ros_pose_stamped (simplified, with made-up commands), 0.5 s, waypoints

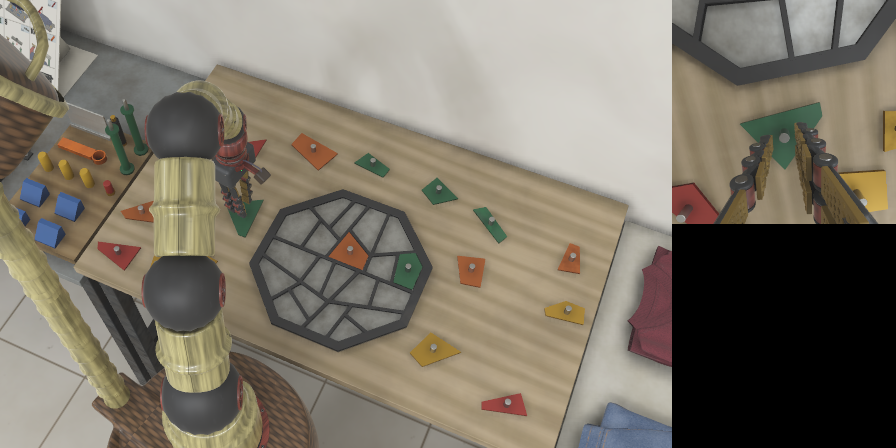R 474 328 56, 1 -1 -100, -100 -6 -1, 25. Base. Camera -194 -434 1550, 42 32 -85, 59 -81 -1
pose: {position: {x: 0.4740, y: 0.3279, z: 0.0563}, orientation: {x: -0.727, y: 0.687, z: -0.005, w: 0.001}}
gripper: {position: 0.0247}
base: {forward: 0.0000, left: 0.0000, turn_left: 0.000}

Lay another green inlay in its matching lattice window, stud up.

pose: {position: {x: 0.4746, y: 0.3290, z: 0.0304}, orientation: {x: -0.730, y: 0.683, z: -0.002, w: 0.001}}
gripper: {position: 0.0000}
base: {forward: -0.0005, left: 0.0002, turn_left: 0.000}
